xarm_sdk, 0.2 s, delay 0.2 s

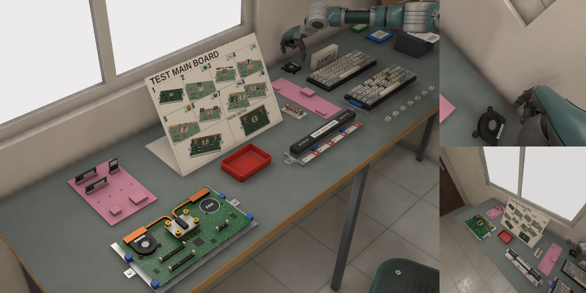R 708 -406 861, -5 -20 -98, 96 -27 0, 49, tips 15 3 124, 15 90 125, 6 44 74, -10 40 65, -22 39 59. Base. Camera 168 1254 1802, 36 -69 -63, -89 -46 0
arm.set_servo_cartesian([708.3, -406.2, 861.1, 179.9, 11.8, 74.5])
arm.set_gripper_position(431)
arm.move_thumb(14.9, 3.2, 124.2)
arm.move_index(14.9, 90.3, 125.3)
arm.move_middle(6.0, 43.6, 73.8)
arm.move_ring(-9.7, 39.8, 65.4)
arm.move_little(-21.5, 39.4, 59.3)
base.move(0.0, 0.0, 0.0)

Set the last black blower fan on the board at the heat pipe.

arm.set_servo_cartesian([708.8, -407.0, 817.8, 179.7, 11.7, 73.9])
arm.set_gripper_position(432)
arm.move_thumb(14.6, 3.7, 124.1)
arm.move_index(15.0, 90.5, 125.3)
arm.move_middle(6.0, 44.4, 73.2)
arm.move_ring(-9.7, 39.8, 65.0)
arm.move_little(-21.4, 39.4, 59.4)
base.move(0.1, -0.1, 0.0)
